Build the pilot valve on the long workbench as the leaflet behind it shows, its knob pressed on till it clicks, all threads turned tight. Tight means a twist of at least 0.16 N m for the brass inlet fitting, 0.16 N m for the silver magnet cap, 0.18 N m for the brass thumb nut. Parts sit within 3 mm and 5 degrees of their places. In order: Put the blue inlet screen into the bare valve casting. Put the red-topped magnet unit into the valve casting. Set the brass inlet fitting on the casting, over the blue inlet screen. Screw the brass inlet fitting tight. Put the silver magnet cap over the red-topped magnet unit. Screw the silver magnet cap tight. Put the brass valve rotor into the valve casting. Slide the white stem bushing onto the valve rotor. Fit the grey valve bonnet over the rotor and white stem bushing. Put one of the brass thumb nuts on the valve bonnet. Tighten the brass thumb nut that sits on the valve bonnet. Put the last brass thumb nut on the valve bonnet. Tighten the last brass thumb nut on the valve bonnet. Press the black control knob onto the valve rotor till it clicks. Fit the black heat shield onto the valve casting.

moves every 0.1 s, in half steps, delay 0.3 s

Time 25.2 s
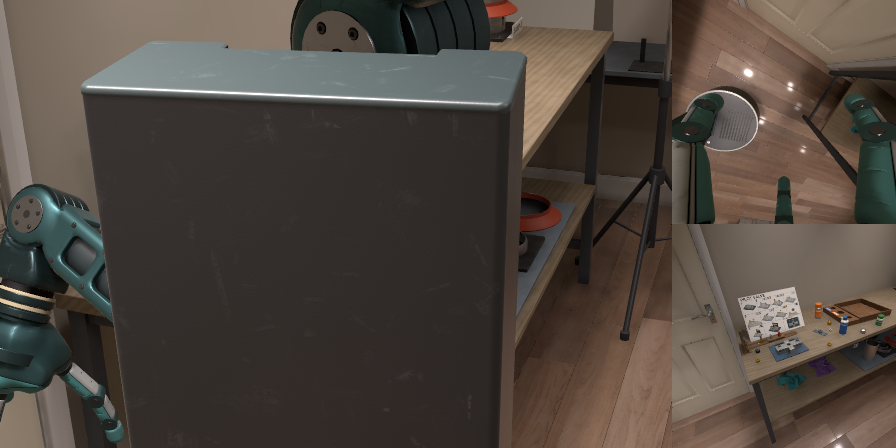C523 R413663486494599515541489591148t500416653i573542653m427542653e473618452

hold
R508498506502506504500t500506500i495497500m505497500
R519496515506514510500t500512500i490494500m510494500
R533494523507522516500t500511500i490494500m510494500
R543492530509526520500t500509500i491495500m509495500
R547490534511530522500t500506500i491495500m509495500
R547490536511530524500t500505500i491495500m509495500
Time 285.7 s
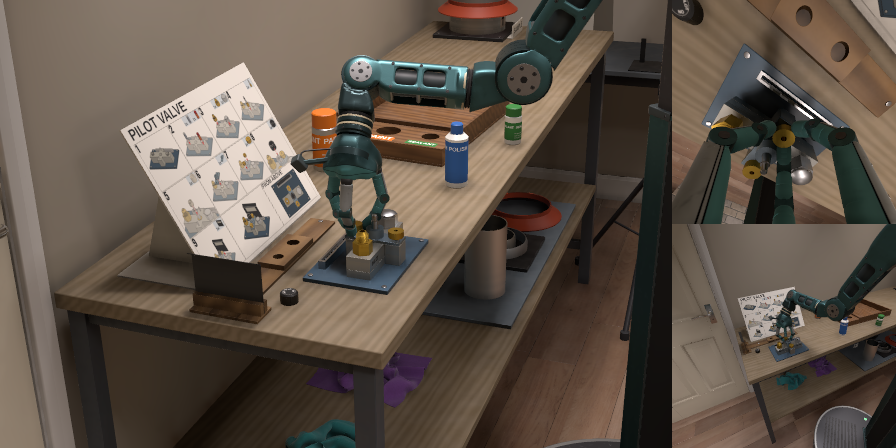C523 R501680658500600500527500596023t500480652i517510652m483510652e571619666

R500498497498430499500t500504499i496498499m504498499
R501498498498478499500t500501500i499500500m501500500
R502500501500540500500t500502499i498499499m503498499
R502500501502588501500t500506498i493496497m508496497
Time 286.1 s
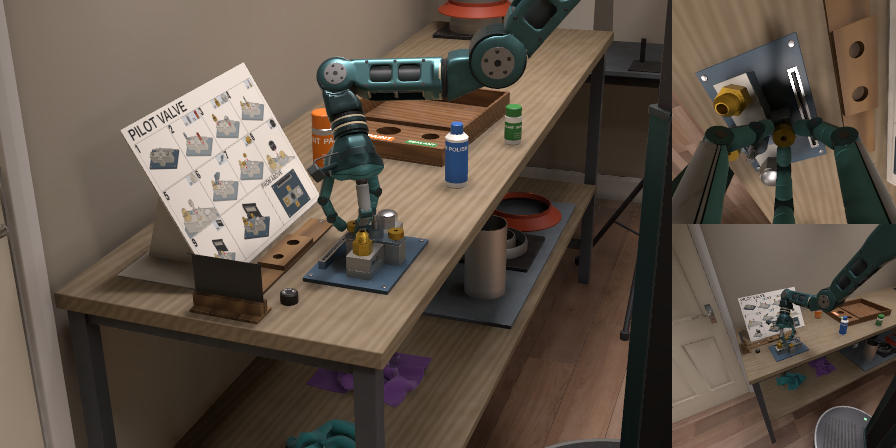C523 R501680658499600500469500595027t500477652i519511652m481511652e559611667

R502500501500612500500t500511496i488493494m513493494
R501498498500608500500i488493494m512493494
R501498498498572499500
R500498497499530502500t500509496i490494495m509495495
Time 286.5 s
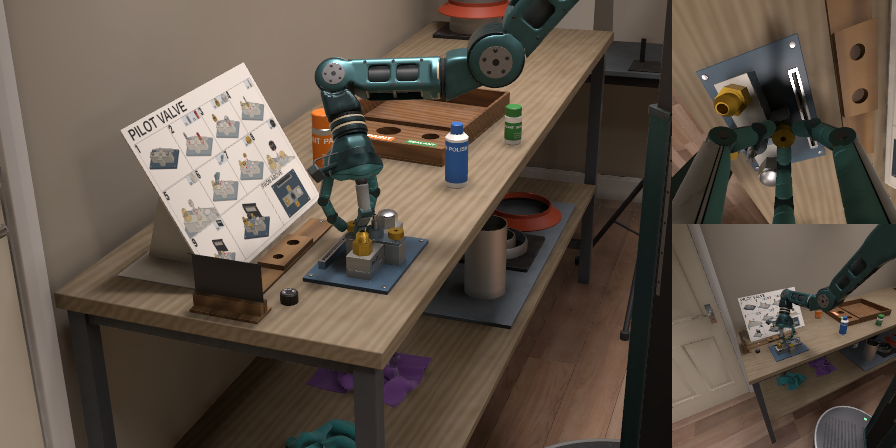C523 R501680658500600501477499597022t500480652i517510652m484509652e562613667

Rt500507497i492495496m508495496
Ri493496497m506496497
Rt500504498i495497498m505497498
Rt500502499i498499499m502499499
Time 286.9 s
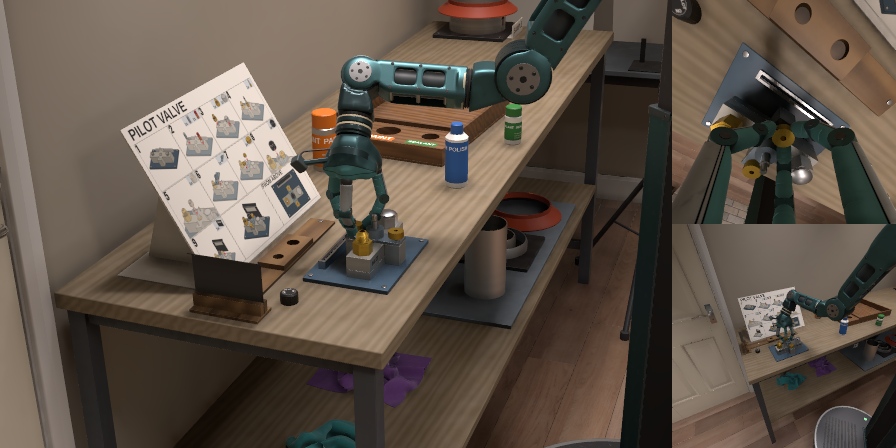C523 R501680658500600500529500596020t500481652i516509651m485509651e571619666

R500498500500492500500t500499500i500500499m500500499
R500500500500454500500t500499500i501500500m499501500
R500500500500412500500t500498500i501501500m499501500
R498500499500388500500
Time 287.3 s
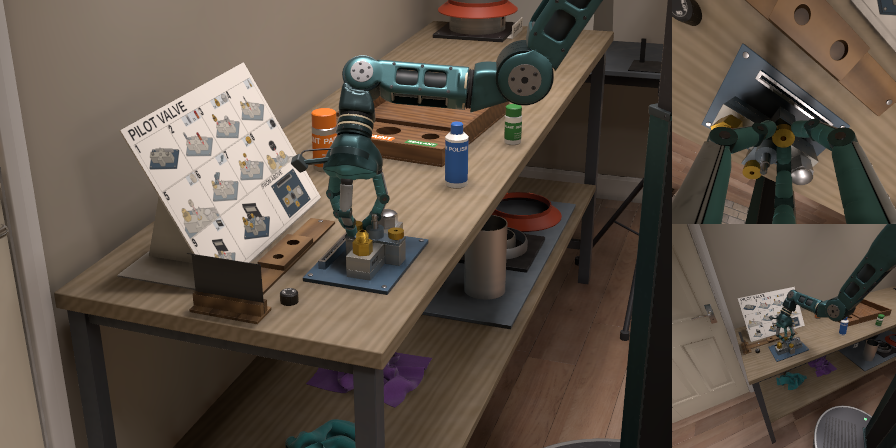C523 R501680658500600500528500596021t500481652i516509652m484509652e571619666

R498500499501392498500
R500498500500430500500t500504498i496497498m504497498
R501498498500480500500t500509497i490494496m510494496
R503500500500540500500t500511496i487493494m513492494
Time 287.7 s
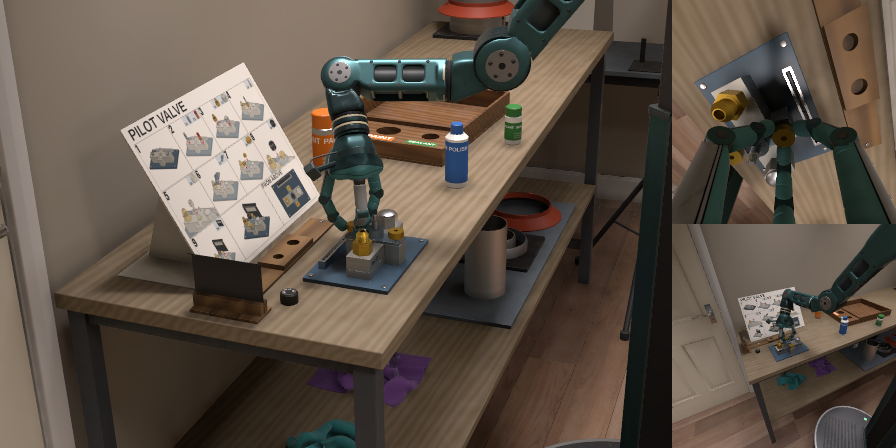C523 R501680658500600500469500595025t500478652i518510652m482510652e562613667

R500500500501588498500t500507497i491495495m510494495
R502498501500612500500i491495496m510494495
R501498498499608502500t500506498i493496497m508495496
R501498498499570502500t500502499i498499499m503498499
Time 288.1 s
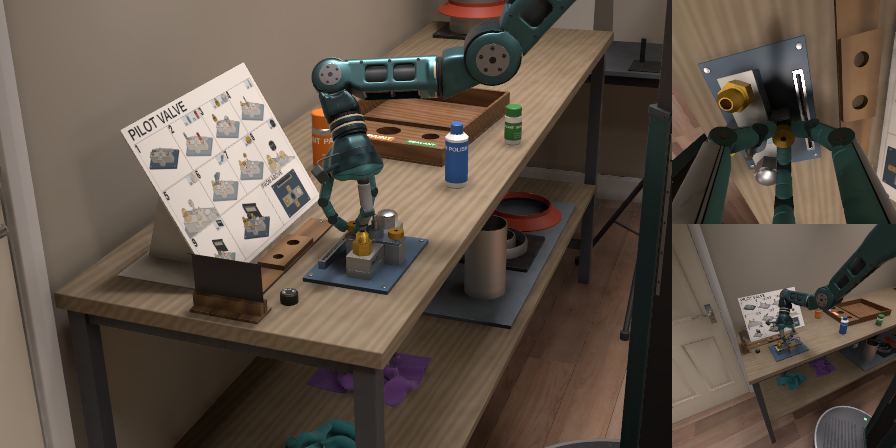C523 R501680658500600500459500591020t500482651i516509651m484509652e558611667

R501498498500522500500t500499500i501500500m499500500
R500500500500460500500m499501500
R500500500500412500500t500499500i501500500
R498500499500388500500
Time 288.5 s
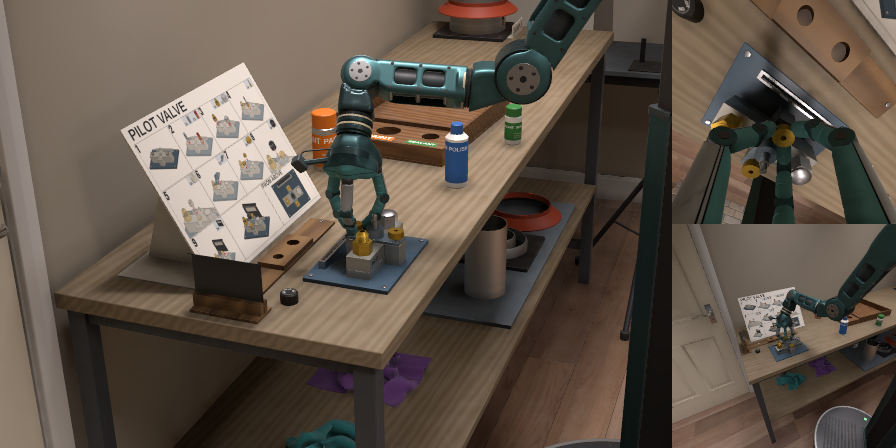C523 R501680658500600500527500596021t500481652i516509651m484509652e571619666

R498500499500392500500t500499500i501500500
R500498500498430499500t500503499i495497498m505497498
R500498500498478499500t500507497i490494495m510494495
R501500498500540500500t500510496i487493494m513492493
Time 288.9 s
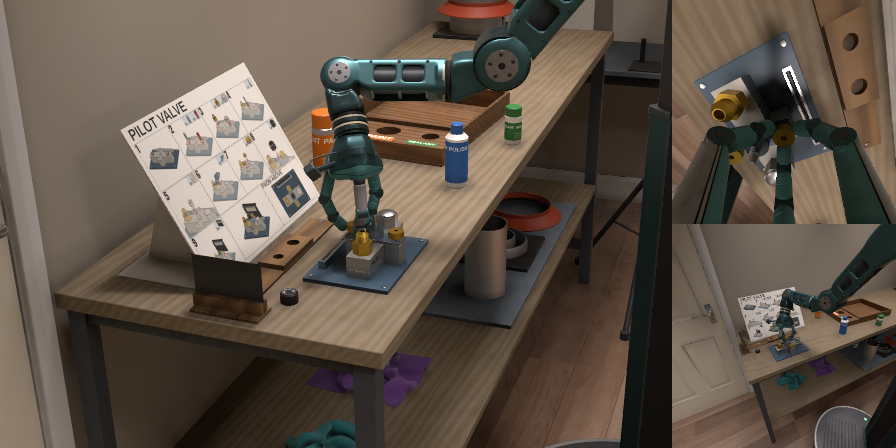C523 R501680658500600501469499595024t500479652i518510652m483510652e562613667

R501500498502588501500t500507497i491495495m510494495
R501498498500612500500
R501498498500610500500t500505498i493496497m508495496
R501498498499570502500t500502499i497498499m503498499
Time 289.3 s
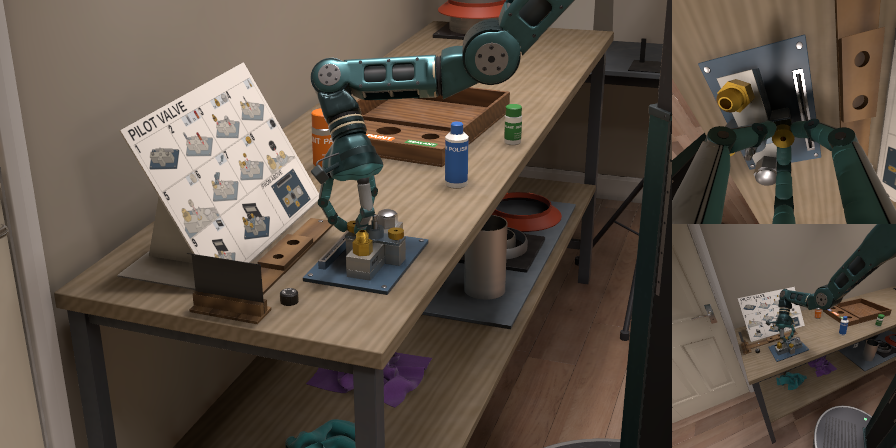C523 R501680658500600500467500594020t500481651i515509651m484509651e558610667

R501498498499522502500t500499500i501500500m499500500
R500500500500460500500m499501500
R500500500500414500500
R498500499500388500500
